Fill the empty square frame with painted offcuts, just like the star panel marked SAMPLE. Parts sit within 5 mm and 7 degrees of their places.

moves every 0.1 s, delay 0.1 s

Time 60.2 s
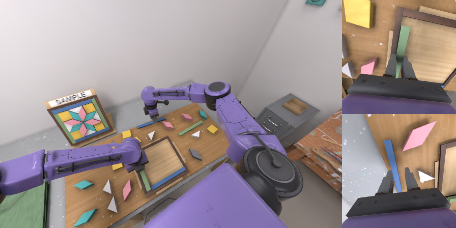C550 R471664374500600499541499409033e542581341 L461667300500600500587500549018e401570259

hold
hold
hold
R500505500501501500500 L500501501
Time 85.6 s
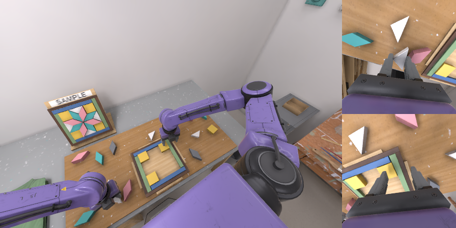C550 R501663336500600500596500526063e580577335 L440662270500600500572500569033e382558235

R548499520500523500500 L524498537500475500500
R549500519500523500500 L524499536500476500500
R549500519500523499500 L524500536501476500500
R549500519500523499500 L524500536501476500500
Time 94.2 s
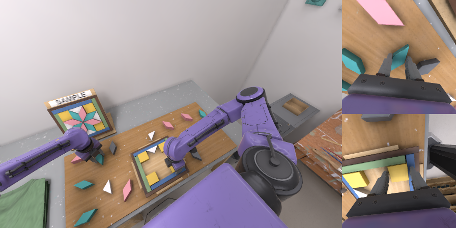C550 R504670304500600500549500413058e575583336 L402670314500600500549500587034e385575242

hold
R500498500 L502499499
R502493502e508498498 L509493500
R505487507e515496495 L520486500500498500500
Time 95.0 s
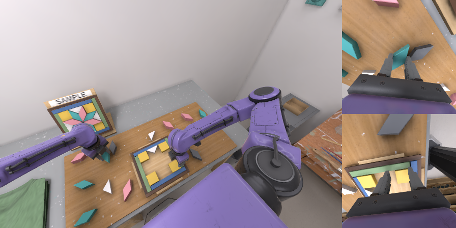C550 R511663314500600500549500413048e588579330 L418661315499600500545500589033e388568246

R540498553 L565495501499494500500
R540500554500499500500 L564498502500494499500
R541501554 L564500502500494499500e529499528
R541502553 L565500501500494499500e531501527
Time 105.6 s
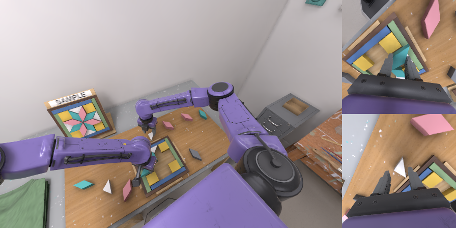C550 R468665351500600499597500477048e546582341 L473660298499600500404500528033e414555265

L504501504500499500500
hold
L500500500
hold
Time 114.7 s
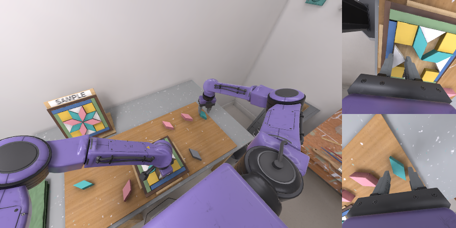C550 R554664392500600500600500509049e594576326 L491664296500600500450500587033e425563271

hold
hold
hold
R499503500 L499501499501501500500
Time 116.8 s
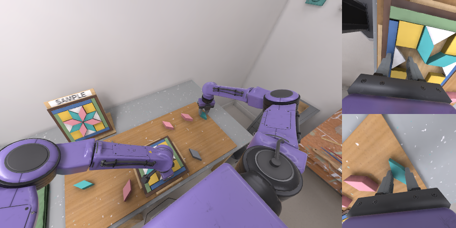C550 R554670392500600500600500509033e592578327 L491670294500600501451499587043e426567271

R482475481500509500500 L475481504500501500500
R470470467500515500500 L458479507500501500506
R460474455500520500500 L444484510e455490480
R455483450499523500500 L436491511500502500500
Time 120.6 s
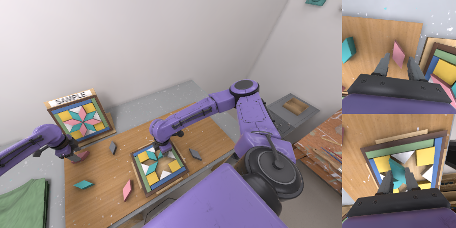C550 R490661319500600500549500413033e566578339 L376664316500600500461500592049e384574240

R501509499500501499500 L500507499
R501514500 L500507499
R501517501 L500506500
R502516501 L499505500
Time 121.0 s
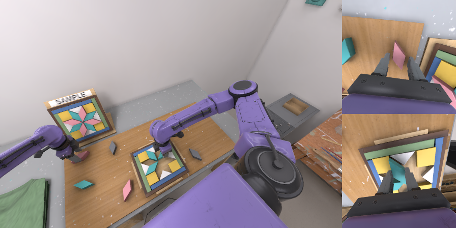C550 R490664319501600500548500413033e565579340 L376667315500600500461500592049e384575240

R503512501 L500504500
R502507501
R501503501
hold
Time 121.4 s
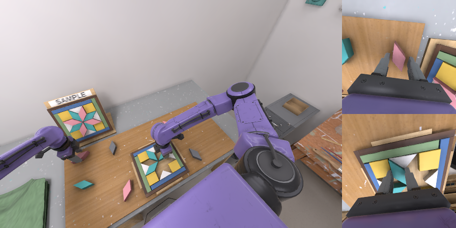C550 R490668319501600500548500412033e565581339 L376668315500600500461500592049e384575240

hold
R501500500500500500510 L500500500500499501460
L500500500500499501460
L500500500500500500460
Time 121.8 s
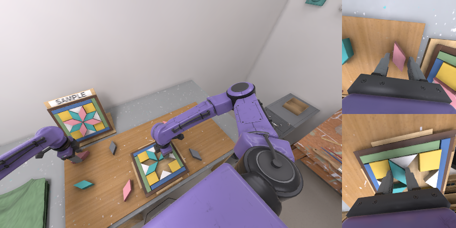C550 R491668319501600500548500412043e565581339 L376668315500600500461500592040e384575240

hold
R500499500 L500499500
R501494503 L503493499
R504488508500502500500 L509485499500502500500
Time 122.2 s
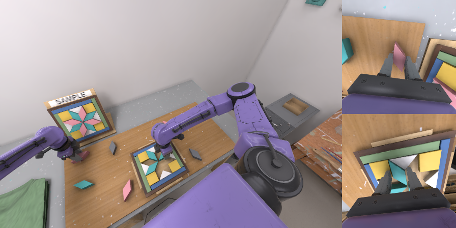C550 R491668319501600500548500412043e565581339 L376668315500600500461500592033e384575240

R513484523500507500500 L525476498500505500500e496485494
R522484538500512500505e533492490 L543471497499509500500e498480495
R529488552500516501500 L559475496499512500500e499482497
R533494559500517501500 L566482495499513500500
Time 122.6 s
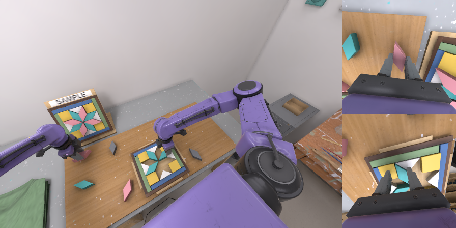C550 R495663328500600500540500409048e575578337 L386660315500600501467500594033e383569238

R535498562500518500500 L569491494500514500500
R534500562500519500500 L568497494500514500500
R534500562500519499500 L568500494500515500500
R534500563500519499500e513500493 L568500494500514499500e514496519
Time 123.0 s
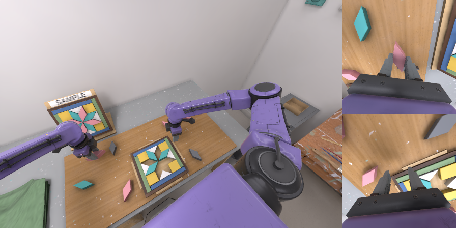C550 R506663349500600499520500402048e583576333 L409657313499600500482499598033e385565242

R535501562500519500500 L569500494500514499500e516499521
R535502562501519500500 L569500494499514499500e519499523
R533503559501518500500 L569500495499514500500e523499526
R530504554501516500500 L568500495500514500500e526499527
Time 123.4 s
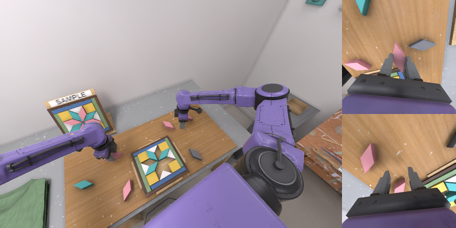C550 R517663368500600499500499400048e585576332 L429657311500600500497500600033e390564247

R523505542501512500500 L568501494500514500500e529502528
R515504528501508500500 L568501494500514499500e532503528
R508503514 L565503494500514499500e532505526
R503501506 L560505495500513499500e533506524
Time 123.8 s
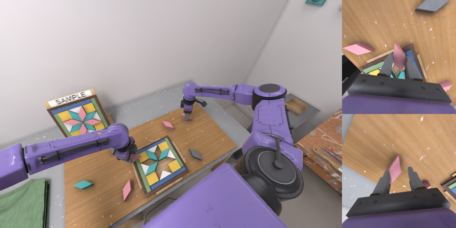C550 R525664383500600499484499401048e584577332 L452657310499600500514500599033e399564257

L546505496500510500500e528507519
L531505497500506500500
L516503498
hold
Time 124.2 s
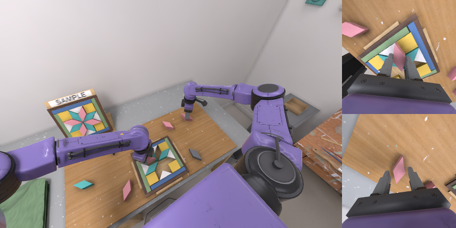C550 R526665385500600500483500401048e583577333 L469659309499600499526501597033e409567264

hold
R500500499500501500500
hold
hold
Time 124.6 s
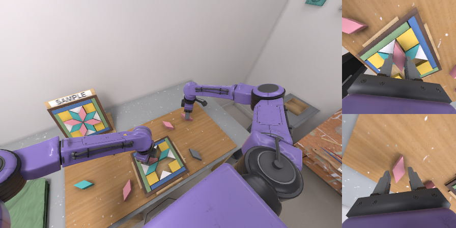C550 R526665385500600500483500401048e583577333 L471660308500600500527500596033e410567265

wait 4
L499500500
hold
hold
R499502500
R499504501500499500500 L500503499
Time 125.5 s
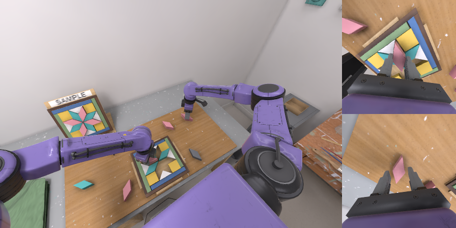C550 R526665385500600500482500402048e583577333 L471660309500600500527500596033e410567265

R499506501 L500508499501501500500
R499507501 L500514500
R500506500 L500517500
R500506500 L500516500
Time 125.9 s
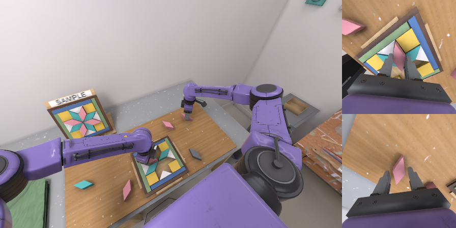C550 R526667385500600500483500401048e582578333 L471663308500600500528500596033e410568265

L500512500
R500503499 L500507499
R500501499
hold
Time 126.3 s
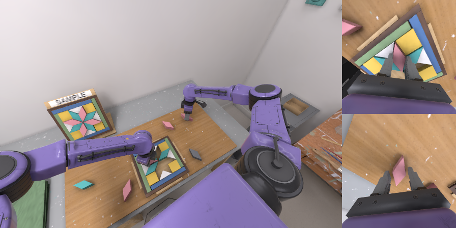C550 R526668385500600500483500401048e582578333 L471667308500600500528500596033e411571266

hold
R500500500500500499460 L500501500500500500510
R500500500500500499460 L500501500500500500509
R500500500500500500460
R500500500500500500490
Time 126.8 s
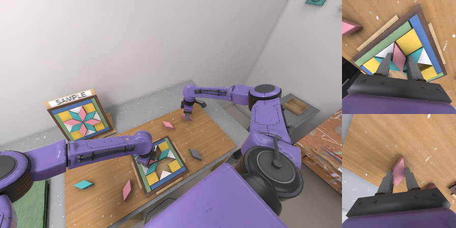C550 R526668385501600500483500401034e582578334 L471667308500600501528500596042e411571266

R499498499500501500490 L500499500
R495492493500503500490 L497494499
R489485484500506500500 L492489497e490494494
R480475471500511500500 L476487492e477492486
R472469461500515500500 L460488486500500500506e465491477
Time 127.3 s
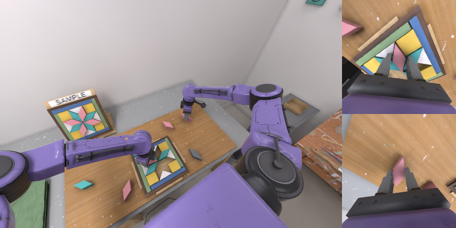C550 R524665382500600500479500402033e583576332 L469664308500600501528500596042e408569264

R467471454500518500500 L447492481
R465478451499520500500 L440497479
R464488450499520500500e494498505 L438500478499501500500e458495461
R465495450499520500500 L438500479e460496457
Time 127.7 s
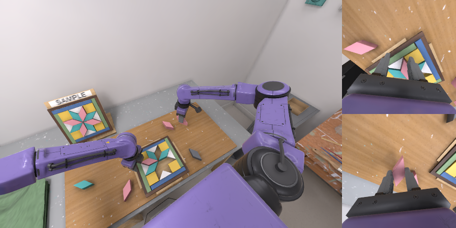C550 R513656367500600501459501409033e584573333 L452662302500600501528499596048e394566253

R465499450499520500500 L438500479499501500500e463499455
R465499450500520500500 L437500479e466498452
R465499450500520500500 L437500478e470499451
R465500449500520500500 L437501478500501500500
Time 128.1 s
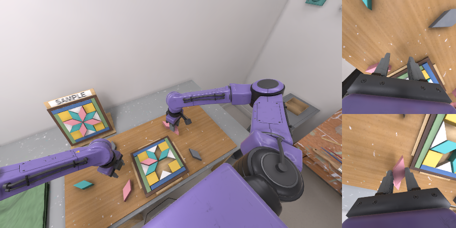C550 R503656352501600500441500420033e580573335 L433662295500600501529499596048e384565241

R465501450500520500500 L438501478
R466501451499519501500 L438502479
R468503453499519501500e463498511 L440504480e486504456
R470505456499517501500e464501509 L445505481499501501500e490507463
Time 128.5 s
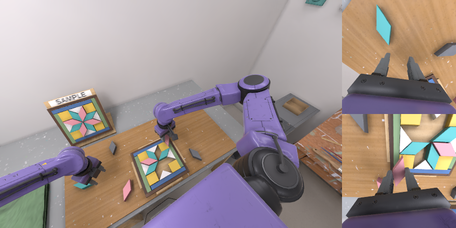C550 R491656335501600500424501436033e569572339 L412662288501600501530499595048e377565224

R477505466500513500500e469502507 L457505485
R484505477500509500500e478504503 L472505490
Re489501502 L486503495
R497501496
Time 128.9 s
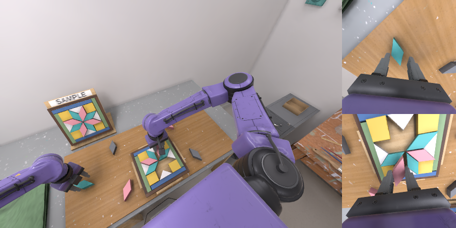C550 R483657323501600500414501449033e558572341 L396664283500600500531500595048e374567213

R500500499
hold
hold
hold
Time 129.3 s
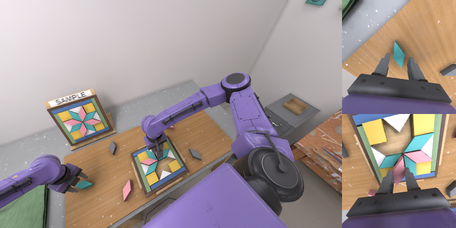C550 R481658321501600500413500451033e557572341 L395664282500600500531500595048e374567212

L500500500
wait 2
R500501500 L500503500
R499503500500500501500 L500506500
R499510500 L500509500
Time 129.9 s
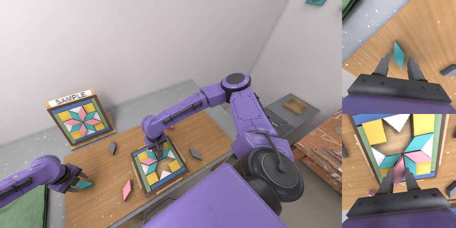C550 R482658321501600500413500451033e557572341 L395665282500600500531500595048e374568213

R500517501 L500510500
R500521501 L500509500
R500520500 L500508500
R500514500
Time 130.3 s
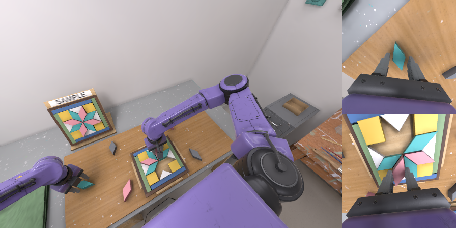C550 R481662321500600500413500451033e556574341 L395668282500600500531500595048e374568214

R500509500 L501504500
Re502504500
hold
hold
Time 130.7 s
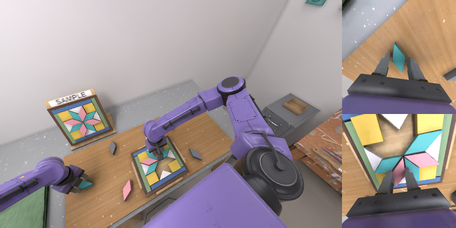C550 R481666321500600500413500451033e555576341 L395669282500600500531500595048e374569214

R500500500500500500510 L500499500501500500460
R500500500500500500509 L500499499501500500460
L500500499500500500460
L500500499500499500490
